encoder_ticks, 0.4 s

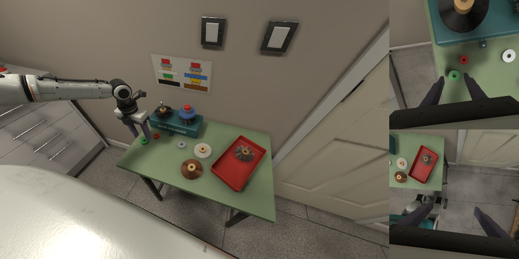R joints 143 67 -105 115 -56 112 -128, 320 -312 373, 0 0 -100, 0 -100 0, 128. L joints 103 71 -124 99 91 -68 30, 424 424 45, 0 0 -100, 6 -100 0, 61. Torso joints 336. Base. Head 22 48. Camera 143 30 544, 62 25 -74, 38 -93 0
3675,2807,857,3354,1412,3322,593,128,3218,2860,641,3175,3080,1276,2387,61,336,0,0,2048,2301,2589

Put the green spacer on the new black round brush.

3675,2807,857,3354,1412,3322,593,128,3172,2844,635,3157,3068,1324,2391,61,336,0,0,2048,2300,2589
